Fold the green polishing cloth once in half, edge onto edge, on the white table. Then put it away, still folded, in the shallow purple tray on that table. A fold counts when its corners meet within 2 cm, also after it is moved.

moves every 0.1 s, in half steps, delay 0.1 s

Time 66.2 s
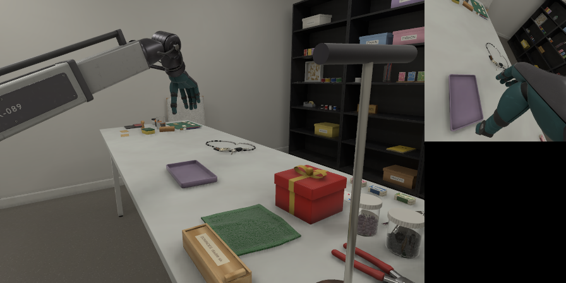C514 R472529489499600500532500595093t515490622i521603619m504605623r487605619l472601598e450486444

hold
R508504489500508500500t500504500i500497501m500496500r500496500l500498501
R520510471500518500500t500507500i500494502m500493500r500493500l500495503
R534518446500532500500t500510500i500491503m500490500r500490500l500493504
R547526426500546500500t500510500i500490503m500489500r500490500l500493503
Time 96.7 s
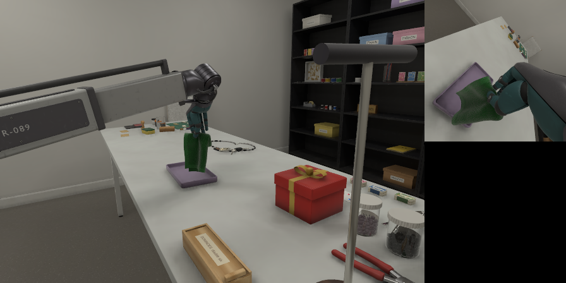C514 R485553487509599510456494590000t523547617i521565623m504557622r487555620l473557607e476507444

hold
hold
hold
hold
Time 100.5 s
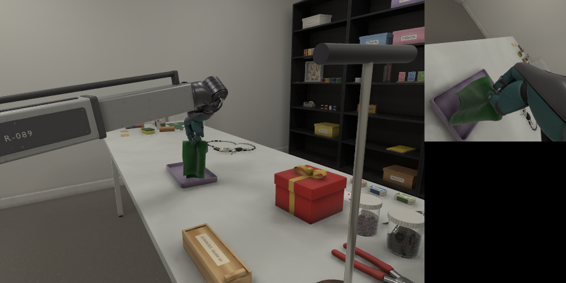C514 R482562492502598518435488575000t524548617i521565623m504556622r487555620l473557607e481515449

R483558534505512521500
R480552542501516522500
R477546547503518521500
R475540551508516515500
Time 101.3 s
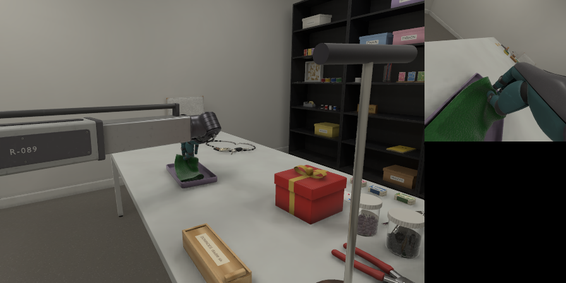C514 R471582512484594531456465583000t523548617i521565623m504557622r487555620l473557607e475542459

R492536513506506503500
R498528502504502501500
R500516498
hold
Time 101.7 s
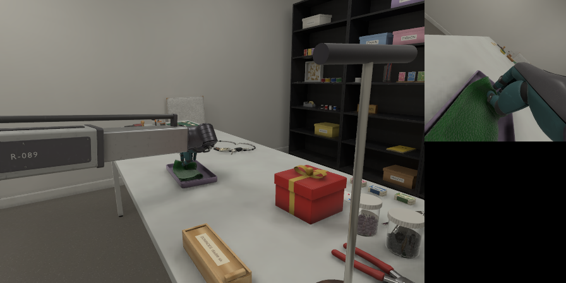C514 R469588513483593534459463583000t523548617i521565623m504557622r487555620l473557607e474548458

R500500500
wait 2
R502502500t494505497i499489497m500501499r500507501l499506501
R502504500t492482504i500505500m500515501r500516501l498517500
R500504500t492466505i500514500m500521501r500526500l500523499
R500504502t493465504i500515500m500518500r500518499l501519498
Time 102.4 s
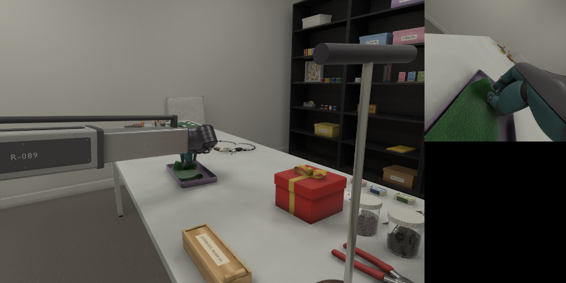C514 R470589513484593534459463583004t521544618i521565623m504561622r487562621l472564608e474549458

R500504500t497478501i500513499m500513500l501511498
R502504498t499490500r500505499l500505499
R505506495t499492500i500503500
R505506493t500492500
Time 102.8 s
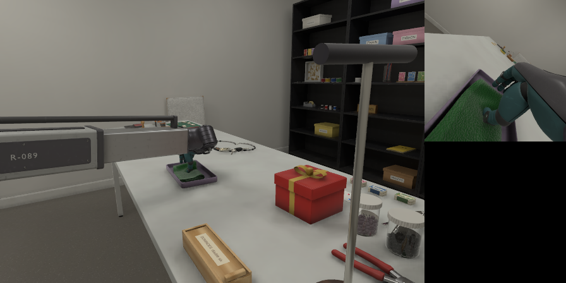C514 R470589513484593534459462583050t515516621i521582623m504582623r487581620l472583606e474549458

R508506489t499491501l500501500
R510504487t500490501
R510504487
R510504487t500490501
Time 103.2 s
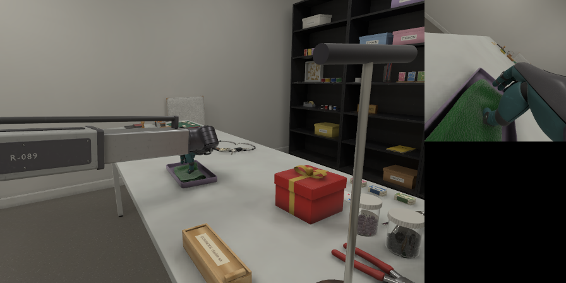C514 R471589511484593534459463583052t515515621i521583623m504583623r487583619l472584606e475549456

R507494491t500490501
R505482493
R505458491498500500500t500494500
R506436487494500497500t500499500
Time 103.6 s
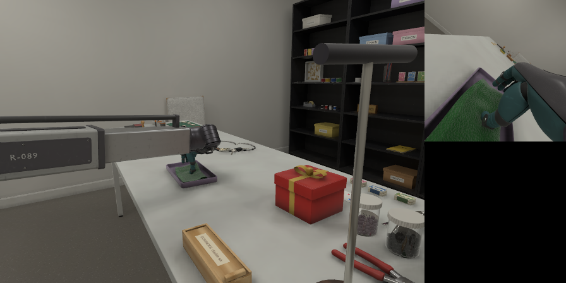C514 R472586508484593533459463583061t515506622i521583623m504583623r487583619l472584606e477545454

R507422481489500494500t500505500
R509418477483500492500t500506500
R509424477479500491500t500505500
R509436477479500491500
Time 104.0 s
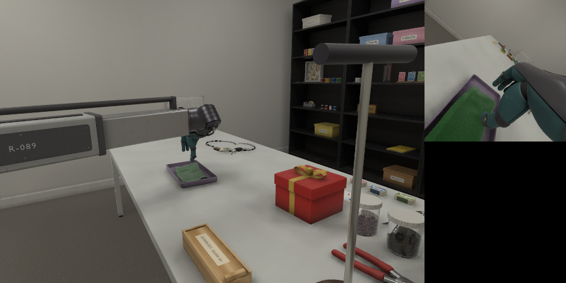C514 R474572504487596526458471586058t515510622i521583623m504583623r487583619l472584606e476531453

R507452481485500490500
R506464487493500489500
R503480494497500493500
R500494498
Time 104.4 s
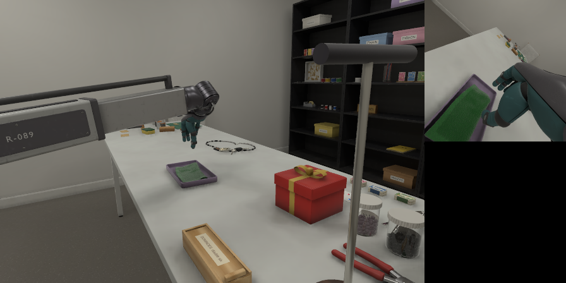C514 R476561500495599516456483588056t515512622i521583623m504583623r487583619l472584606e475517453

hold
hold
R493504503504512501500t500499500i500501500m500501500r500501500l500501500
R483506504506526503500
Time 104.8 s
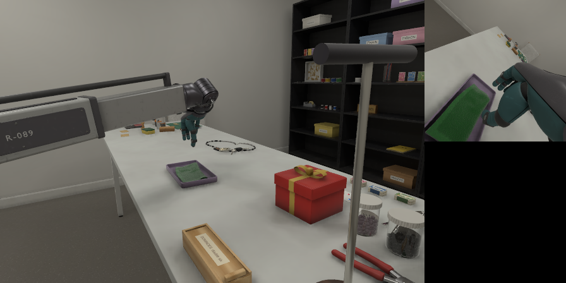C514 R476560500496599516459483590056t515512622i521583623m504583623r487583619l472584606e473517452

R473510504510540503500
R467514507514552504500
R463516507516558504500
R461514507516558502500
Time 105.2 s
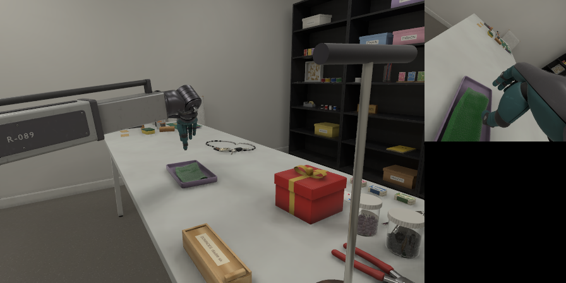C514 R470562501499597524488476596057t515511622i521584623m504584623r487584619l472585606e462520447

R461514507516558498500
R461516507514560498500
R460516509515560496500
R460516509515558494500
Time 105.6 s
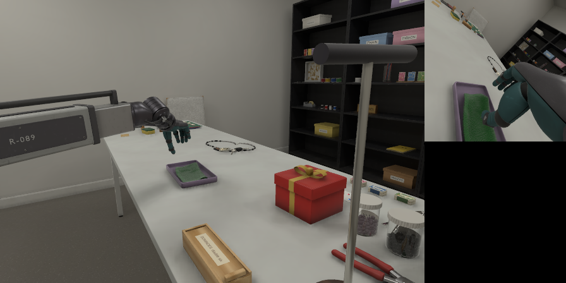C514 R462566502512594532530466589057t515511622i521584623m504584623r487584619l472585606e438527442

R460514509513556492500
R462512511513552492500
R464512511511548492500
R468510512509546491500
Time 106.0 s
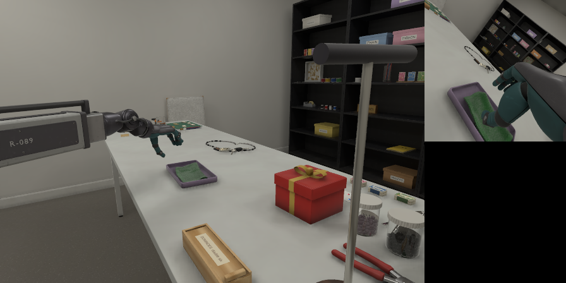C514 R455569504529590532559457568057t515511622i521584623m504584623r487584619l472585606e416533444

R475508509507540491500
R481506507507530493500
R489504505505518497500
R497502504500508498500
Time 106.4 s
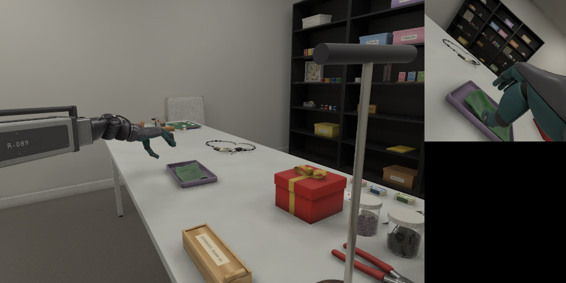C514 R450570505541587528572450548057t515511622i521584623m504584623r487584619l472585606e402538451

hold
hold
R508504497497488504500t500499500i500501500m500501500r500501500l500501500
R517508492495476507500t500496500i500504500m500505500r500505500l500504499
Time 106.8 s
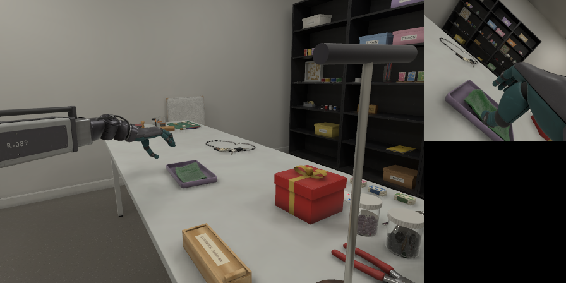C514 R450570505541587528572451549058t515511622i521584623m504584623r487584619l472585606e402538451

R526510488490464511500t500492500i500507499m500508500r500508500l500507498
R533510484486456512500i500507499m500508500r500507500l500507498
R539508483486452512500t500495500
R538508485486450512500m500502500r500502500
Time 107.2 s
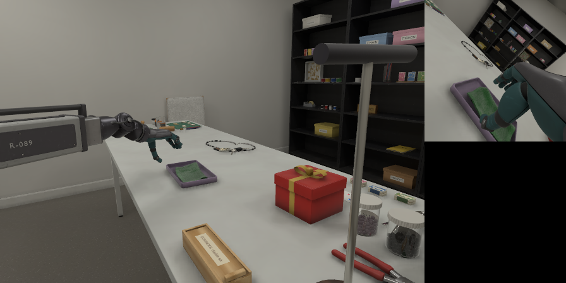C514 R456573502524592530557461573073t515503622i521592622m504592623r487592619l472592603e417535444

R538508487484448510500
R536510487484446510500
R536510487483446508500
R536510489481448505500
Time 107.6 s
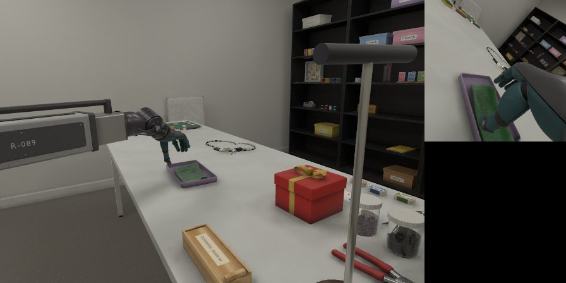C514 R463575499508597525527474593075t515503622i521592622m504593623r487593619l472593603e438533441

R536510489481446503500
R534510487481448503500
R534512487480448501500
R532514488480448499500
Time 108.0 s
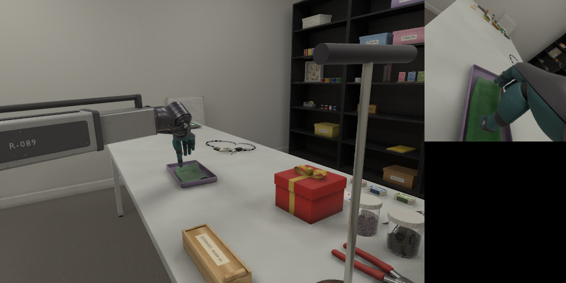C514 R469577496499599515494485599075t515503622i521592622m504593623r487593619l472593603e454531444

R528532490482456497500
R521554493488470498500
R511560495492484499500
R504550499
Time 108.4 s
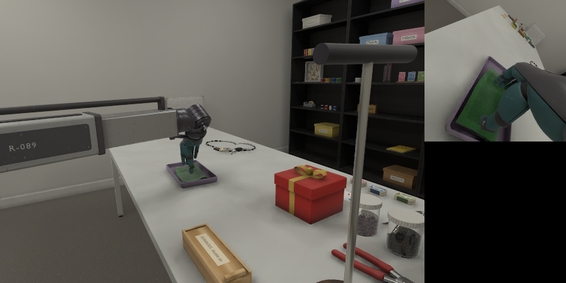C514 R474587494498600504465496594075t515503622i521592622m504593623r487593619l472593603e469536451

R500532500
R500512502500500500500
hold
hold
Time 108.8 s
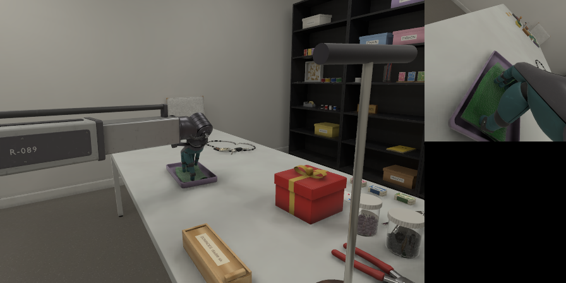C514 R474591494498600503464496593075t515502622i521592622m504593623r487593619l472593603e469539451

hold
R500502500
R502504500
R502506500
R500506502
R500506502
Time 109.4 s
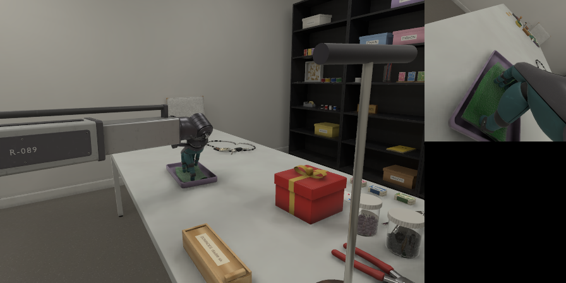C514 R474591494498600503465496593075t515502622i521592622m504593623r487593619l472593603e470540451

R500506502t501500500
R500506500
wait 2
Rt501501500i500499500m500499500r500499500l500499500
R502506500t501505500i500496501m500496500r500496500l500496501
R502506498t501508500i500492501m500492500r500492500l500494502
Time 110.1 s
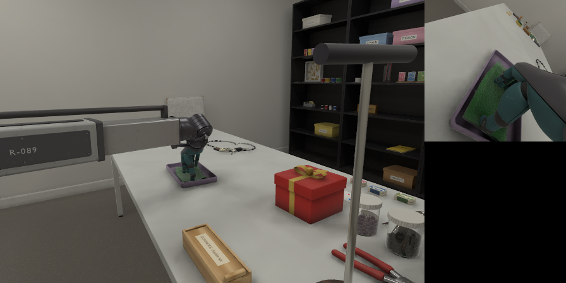C514 R474592494499600503465497593075t515503622i521592622m504593623r487593619l472593603e469540451

R503506496t500511500i500490501m500490500r500490500
R501506496t500511500i500489500m500489500r500489500l501496501
R501508496t500510500i500490500m500489500r500489500l501495502
R503508496t501508500i500491500m500488500r500489500
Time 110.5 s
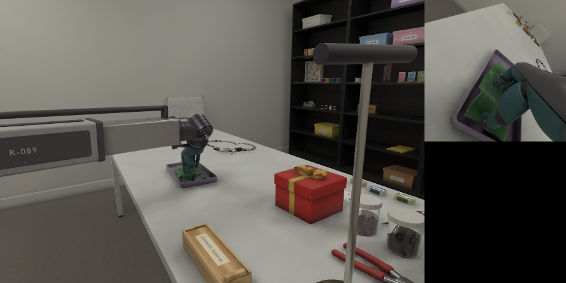C514 R474592493499600503465497593055t514510622i521580623m504581623r487580620l472586605e470540450

R503506496t501508500i500491500m500488500r500489500l500495501
R503506496t501508500m500494500r500495500l500493501
R503508496t500509501i500494500m500495500r500496500l500491501
R503508496t500509500l500492501
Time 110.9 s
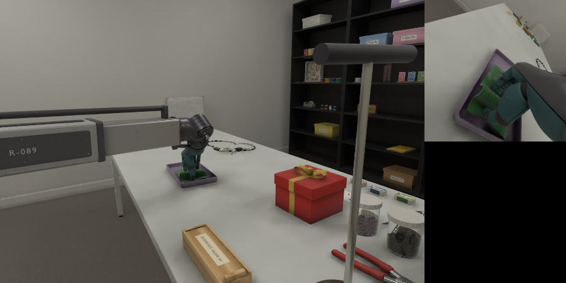C514 R475592491499600503465497593038t515517622i521570623m504570623r487569620l472578607e470540449

R501508496t500510500l500493501
R500508498t501508498i500492499m500495499r500497500l500493501
R502506498t502518494i500486497m500491497r500494500l500491500
R503508496t503523492i499483496m501490497r500491500l500490500
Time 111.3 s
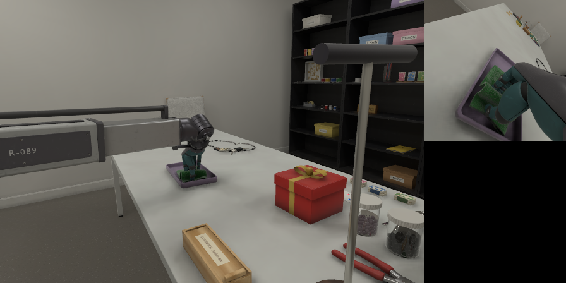C514 R475592490499600503465497594027t514525622i521566623m504567623r487567620l472570608e470540448

R503506494t502514496i500490498
R503504494t501504499i500495499m500497500r500495500l500495500
R503506496t500500501i500496499m500498501r500496500l500496500
R503506496t500500501m500497501r500495500l500495499
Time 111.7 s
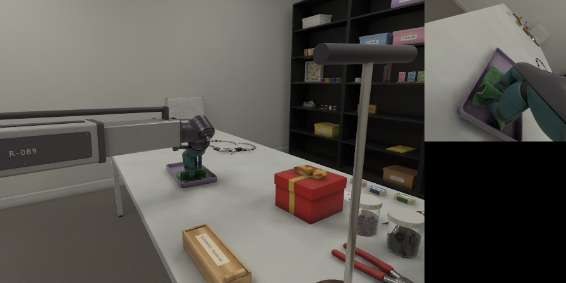C514 R476592489498600503465496593008t516535619i521558622m504559621r487558620l472560608e471541447

R503506496t500499501i500497499r500495500
Rt500498501l500497499
Rr500497499l500498500
Rt499498501i500498499
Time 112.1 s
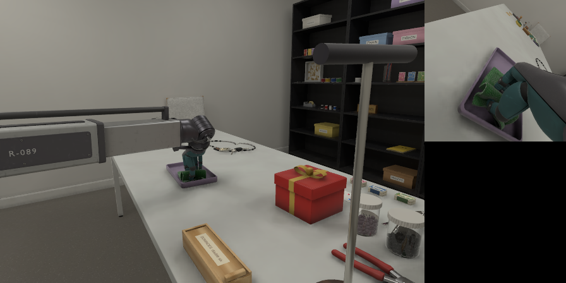C514 R476592489498600504465496593009t516534620i521557622m504558622r487553620l472554607e471541447

Rt499498501m500499500l501498500
Rt499493503i500504501m499506502r500506502l499506501
R500508502t499480503i500520502m500515502r499524503l497523501
R499508506t499472502i500529501m500534501r499535501l498534498
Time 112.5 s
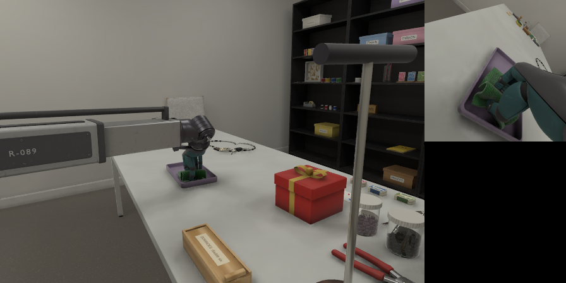C514 R476592489498600504465496593010t516533620i521559622m504558622r487553620l472554607e471541447

R499508510t500471501i500531499r501534498l501528496
R499510510t500473498i500525496m500523498r502525496
R497510508t500477497i500517496m500517496r501511498l502508497
R497510508t501481497i500505498m500512497r500502499l501506498
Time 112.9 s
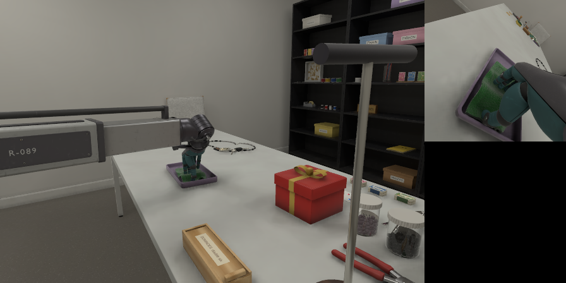C514 R475592490499600503465497593068t515509622i521593622m504591623r487593620l471588605e470540448

R497508508t501488499i500501500m500505499
R499506508t500506502i500495502m500494502r500495500l500499500
R499506508t501521502i500490502m500488502
R497506510t501534499i500485502m500486501
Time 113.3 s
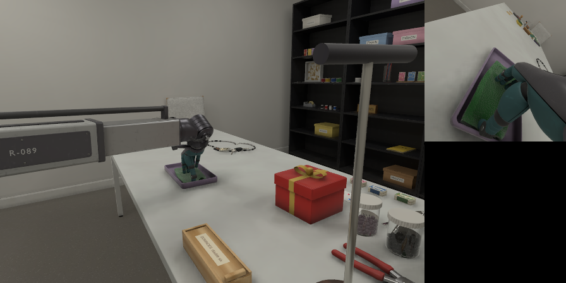C514 R475592492499600503465497593088t515496620i521598621m504599621r487594619l472593603e470540450

R497506510t501531498i500488502
R497508510t501519498i500491501m500491500r500496500l500497501
R499506510t500502500i500496501r500493500l500494502
R499504510t500492501i500501500m500497500r500492500l500494502
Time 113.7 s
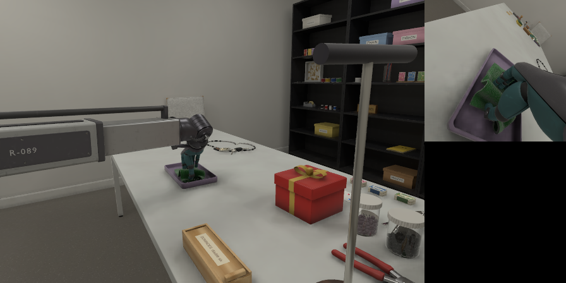C514 R474592494499600503465497593041t516528620i521582623m504584623r488589619l472589604e469540451

R497504510t499491502m500498500r500493500l500495502
R497504510t499491501r500495500l500496501
R497504510m500499500r500496500l500496501
R499506508t500494501m500499500
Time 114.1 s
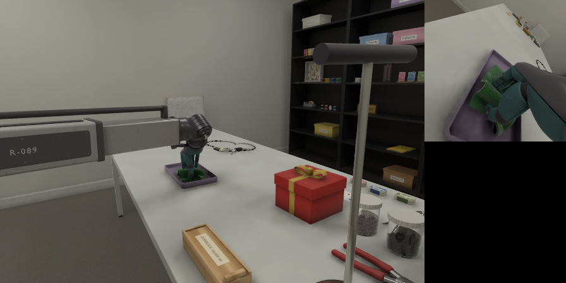C514 R473592495498600503465496593045t516522621i521583624m504582623r488581619l472583606e469540452

R499506508t500495501r500498500
R499506508l501499500
R499506508t499496501
Rr500499500
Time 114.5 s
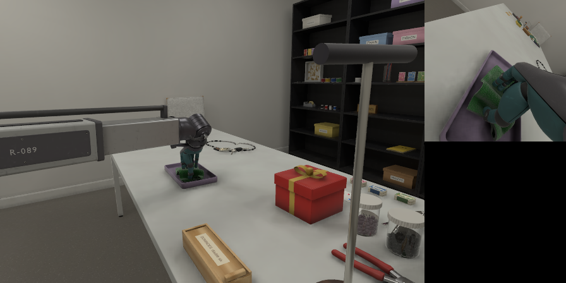C514 R473592496498600503465497593050t516517621i521583624m504581623r488579619l472580607e469540454

hold
R500506502
Rt499498500
Ri500502499l500498501
Rt499495501i500504499m500503501r500504501l500501500
Rt499487501i500510498m500512501r500510501l499511497
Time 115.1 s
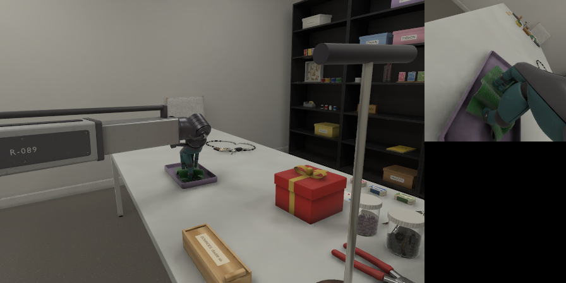C514 R473592497498600503465497594052t516515621i521584623m504581623r488578619l473579607e468540454

Rt499480501i500514497m500518500r500520500l499517495
Rt500480500i500513497m500517499l500513495
Rt500483499m500513499l500508497
Rt501487498i500503499m500506499r500506500l500505497
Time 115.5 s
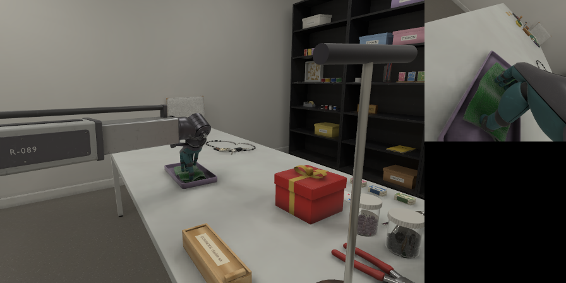C514 R473592497499600503465497593085t514499622i521599621m504599623r488597620l472595602e468540454

Rt501490498m500501500
Rm500499500r500502500
hold
Rt501498500m500499500
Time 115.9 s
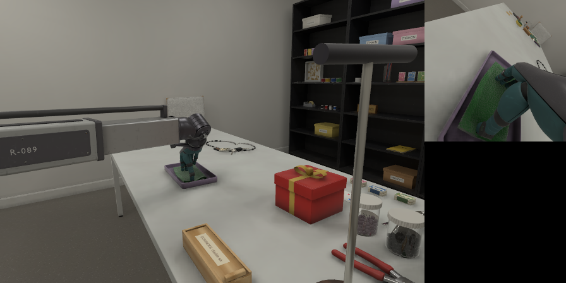C514 R473592497499600503465497593093t515490621i521600620m504602623r488601620l472599600e468540454

Rt501499500
R500504500t501500500
Rt501505501i500502499m500498500r500498500l500499501
Rt501511502i500499500m500497501r500496500l500497502
Rt501513502i500498501m500496501r500496500
R500504502
Rt500508501
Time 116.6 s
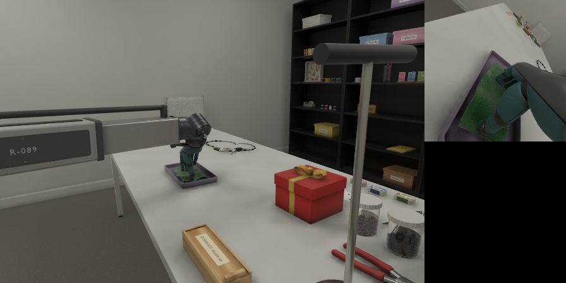C514 R473592497499600503465497593087t515497622i521599620m504598623r488597620l472596601e468540454

Rt500505501m500498500r500498500l500498501
Rr500497500
Rt500503500i500501500
R500500502500500500500t500502500
hold
Rt500502500l500499500
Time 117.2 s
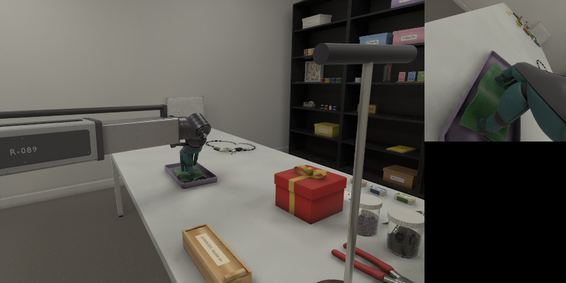C514 R473591497499600502465498594085t515498622i521599620m504597623r488594620l472594602e468540454

hold
Rm500499500
Rl500498501
Rt500499501i500501500m500501500r500502500l501500500
Rt500495500i500503499m500505500r500506501l500504498
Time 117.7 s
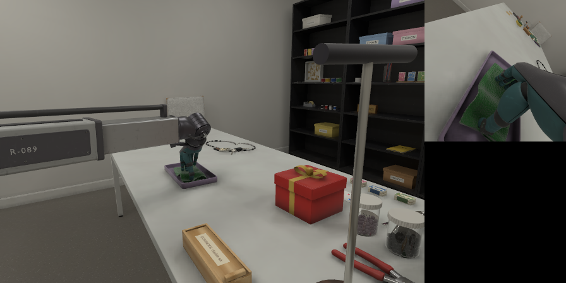C514 R473591497499600502465497593085t515498622i521599620m504597623r488594620l472592603e468540454

Rt500492500i500504499m500508500r500507501l500509496
Rr500509499l500507497
Rt500494499r500506499l500504498
Rt501496499l500502499
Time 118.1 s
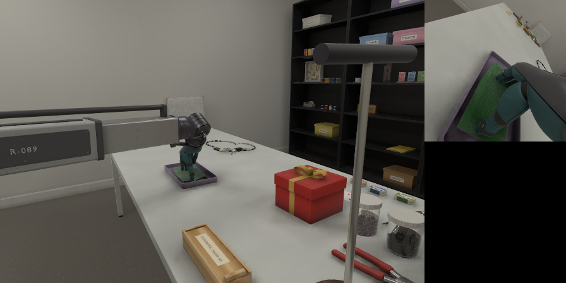C514 R473591497499600502465497593093t515491622i521603619m504604623r488603620l472600599e468540454

hold
hold
R502496500
R502484500502500500500
R502462498
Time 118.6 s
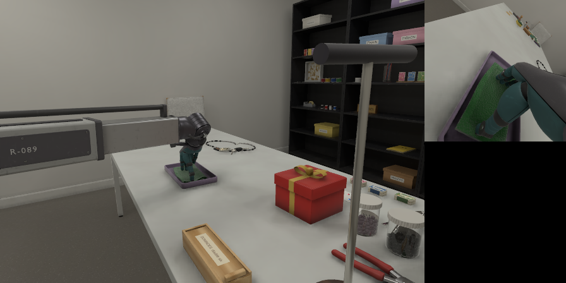C514 R473591497499600502465497593093t515489622i521603619m504604623r488606620l472601598e468539454

R503444492504500501500t500501501
R508434475508500503500
R514432458511500506500
R521444438515500506500t500501500
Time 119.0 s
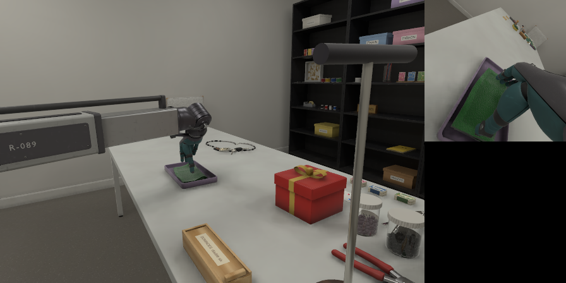C514 R474578493497600507465492593093t515489622i521603619m504604623r488606620l472601598e470529447

R526456429519500507500
R524468431519498509500
R523474441517498506500
R517480454511500506500
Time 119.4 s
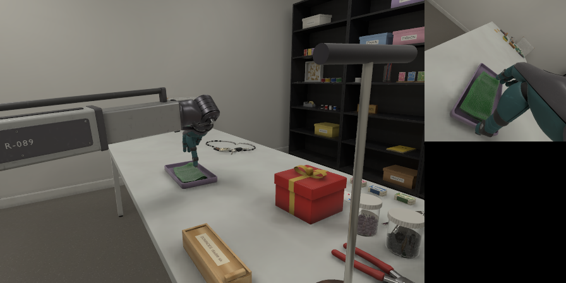C514 R478570481493598519465480591093t515490622i521603619m504604623r488606620l472601598e474526433

R513486465507500505500
R506494483504500503500
R503500496502500500500
hold
